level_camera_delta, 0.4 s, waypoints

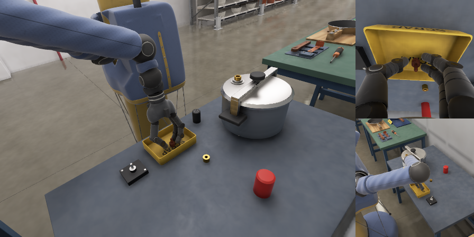R -85 530 571, 14 98 -17, 78 0 63, 30, tips 0 -27 177, 15 25 178, -15 27 178. Base. Camera 1322, -6 59 80, 99 10 0

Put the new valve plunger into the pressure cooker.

R500495499500500500501t500499500i500501500m500500500 B500500500
